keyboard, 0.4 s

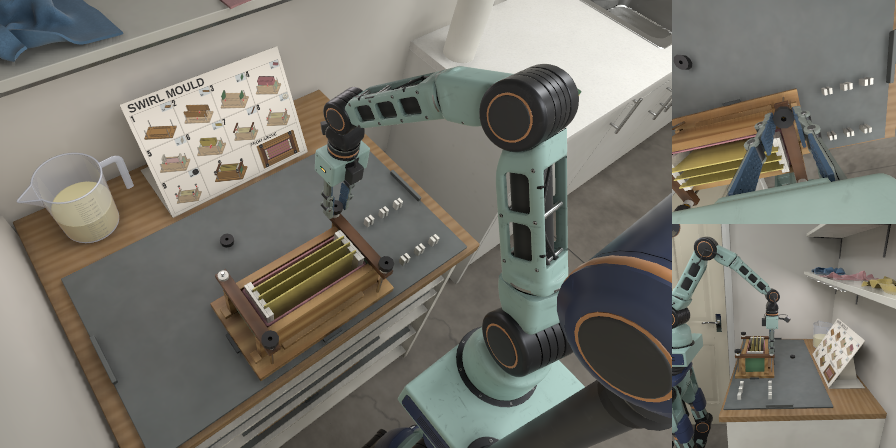R 68 884 676, 0 100 0, 78 0 62, 32. Base. Camera 1052, 6 82 57, 100 -8 0

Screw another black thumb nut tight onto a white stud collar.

> r1 e45 x32
